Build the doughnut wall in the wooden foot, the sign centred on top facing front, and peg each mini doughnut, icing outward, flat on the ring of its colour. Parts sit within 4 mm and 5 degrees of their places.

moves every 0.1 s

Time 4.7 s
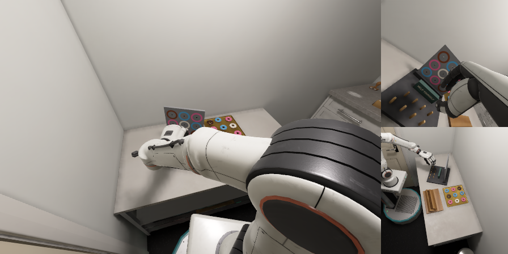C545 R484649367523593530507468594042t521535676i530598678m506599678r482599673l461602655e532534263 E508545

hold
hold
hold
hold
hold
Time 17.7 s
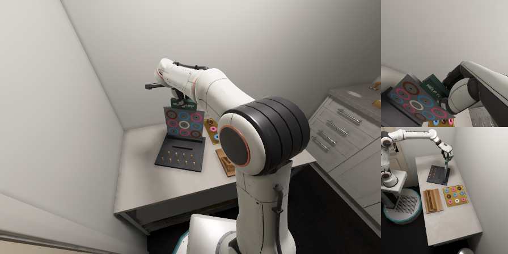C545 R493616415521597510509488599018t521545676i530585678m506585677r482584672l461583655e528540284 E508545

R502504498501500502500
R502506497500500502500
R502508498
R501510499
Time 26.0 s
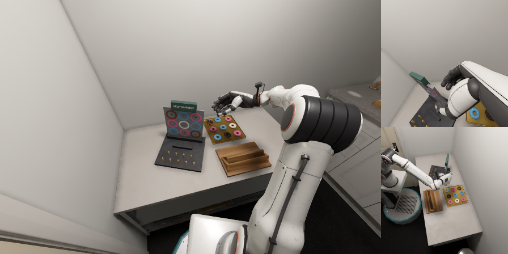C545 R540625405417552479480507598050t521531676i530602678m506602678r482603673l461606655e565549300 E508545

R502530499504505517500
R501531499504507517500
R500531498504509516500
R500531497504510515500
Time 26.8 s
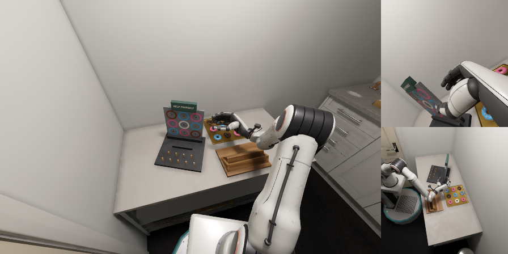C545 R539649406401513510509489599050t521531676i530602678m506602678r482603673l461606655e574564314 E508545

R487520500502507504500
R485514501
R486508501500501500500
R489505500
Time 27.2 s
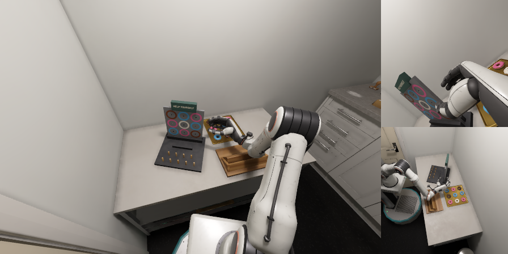C545 R533656407402510517516488598050t521531676i530602678m506602678r482603673l461606655e572568318 E508545

R494502499
hold
hold
hold
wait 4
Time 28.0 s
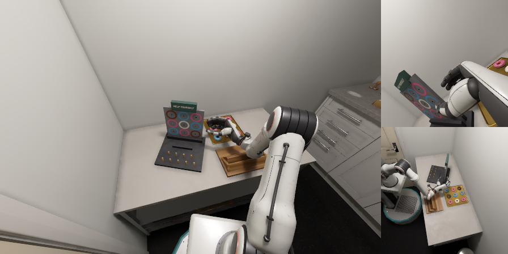C545 R532657407402510517516488598050t521531676i530602678m506602678r482603673l461606655e571569318 E508545

R499499500
hold
hold
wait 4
R489500500500500501500t500505500i500494500m500495500r500495500l500495500
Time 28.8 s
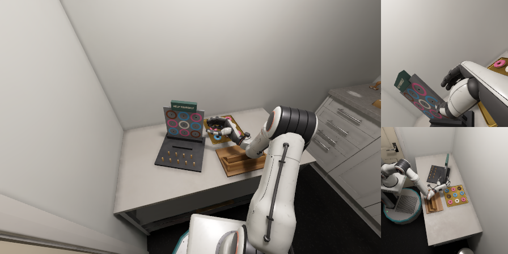C545 R532657408402510517516488598050t521531676i530602678m506602678r482603673l461606655e571569318 E508545

R476500501
R463501503t500505500i500494500m500495500r500495500l500495500
R458500505500500501500t500504500i500497500m500496500r500496500l500496500
R457499506t500499500m499500500
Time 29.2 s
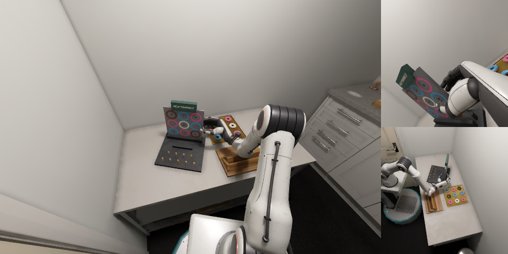C545 R518657409402508517516489598037t522537676i530595678m506596678r482596673l461600655e563568321 E508545

R460498506t500504499i500496499m500499500
R466498505t500501500i500499500m500499500
R473499503t500502500i500499500m500499500
R481499502t500507499i500497499m500498499
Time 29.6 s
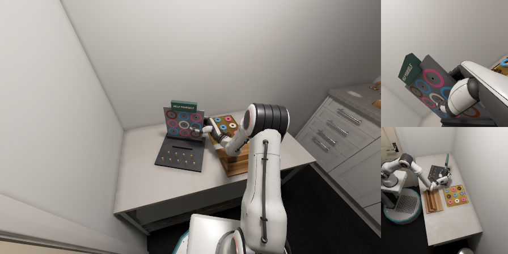C545 R503657412402508516515489598034t522538676i530593678m506595678r482595672l461598655e555568323 E508545

R486499501t499500500i500501500m500499500
R490499501
R493498501
hold
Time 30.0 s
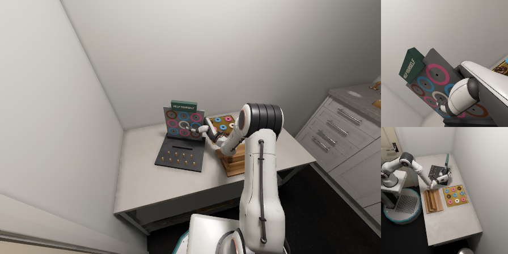C545 R498657413402508517516489598034t521539676i530594678m506594678r482595672l461598655e551568323 E508545

hold
hold
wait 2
Rt500504500i500495500m500495500r500495500l500494500
hold
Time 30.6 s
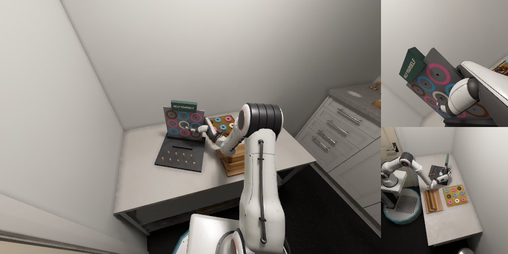C545 R498657413402508517516489598029t521541676i530591678m506591678r482592673l460595655e551568323 E508545

Ri500495500m500495500r500495500l501494500
Rt500503500i500495500m500495500r500495500l501494500
Rt500503500i500495500m500495500r500495500l500494500
Rt500503500i500494500m500495500r500495500l500494500
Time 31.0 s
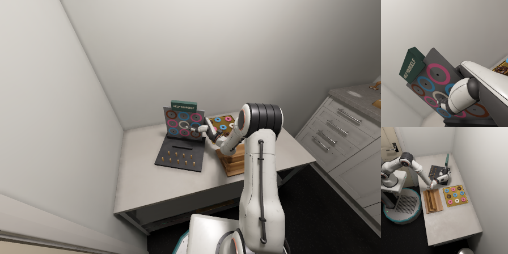C545 R498657413402508517516489598019t521544676i530585678m506585678r482586673l461587655e551568323 E508545

Rt500503500i500494500m500495500r500495500l500494500
Rt500504500i500494500m500495500r500495500l500494500
Ri500494500m500495500r500495500l500494500
Rt500504500i500493499m500495500r500495500l500495500
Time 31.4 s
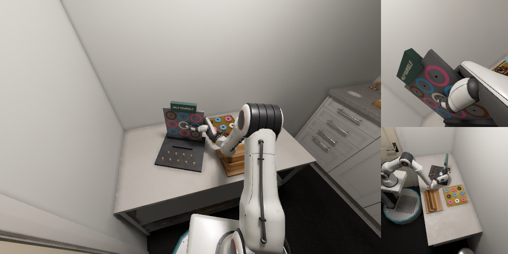C545 R498657413402508517516489598010t521547677i530579679m506578678r482579673l461579656e551568323 E508545

Rt500499500i500499499m500495500r500495500
Rt500507498i499494498m500499499r500493500l500496500
Rt502521493i499487495m500496497
Rt504534487i498480492m500493495r501496498
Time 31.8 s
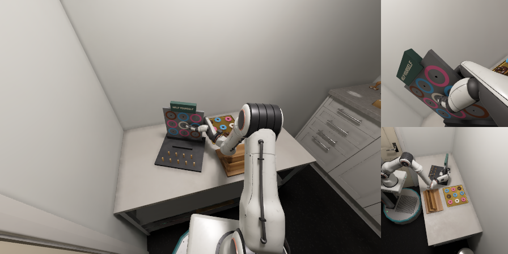C545 R498657413402508517516489598006t522549676i530578678m505576677r482574673l461574656e551568323 E508545

Rt504537485i498478491m501491496r501494497
Rt504537485m501491496
Ri499477491
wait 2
R500491498500500502500
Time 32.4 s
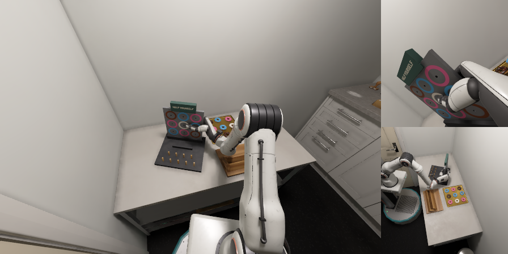C545 R498657413402508517516488598005t521550676i527577679m506576677r482574673l461574656e551568323 E508545

R500482498500500503500
R501473499500500503500
R501470499
R501473499500499502500
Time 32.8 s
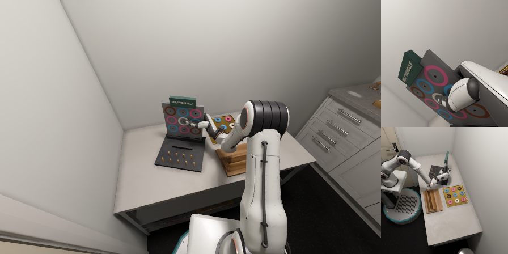C545 R497646413402505517517489598005t521550676i526578679m506576677r482573672l461574656e551563319 E508545

R501478499
R501485499i502475489
R501488499
R501493499
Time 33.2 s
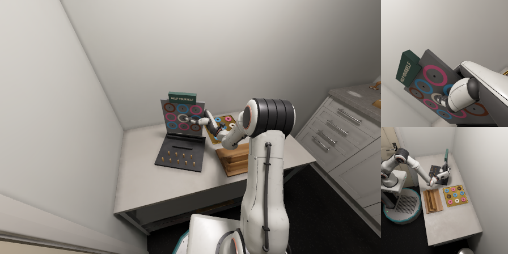C545 R498641413401504516516489598005t523549676i535576679m506575677r482574673l461574656e551559315 E508545

R501496499t502537484i494480491m500493496
hold
hold
Ri496478491
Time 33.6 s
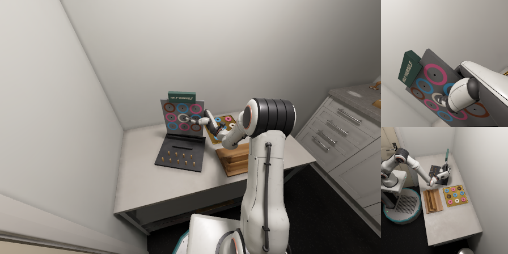C545 R498641413401504516516489598005t522550676i532578679m505576677r482573672l461574656e551559315 E508545

hold
Rt503536485i496477490
hold
hold
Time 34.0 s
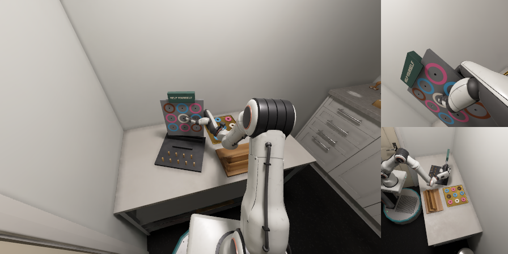C545 R498641413401504516516489598005t520551676i528579679m505576677r482572672l461574656e551559315 E508545

Ri500475489
hold
hold
hold
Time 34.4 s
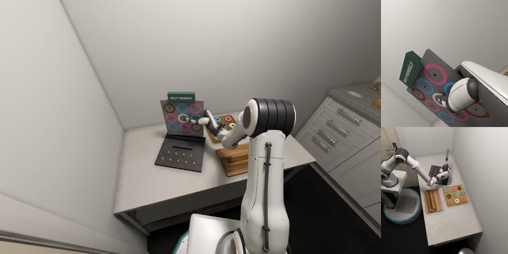C545 R498641413401504516516489598005t520550676i530578679m505576677r482572672l461574656e551559315 E508545

R512497495499499500500
R525496490498498501500
R539494485498496501500
R544494482497495501500
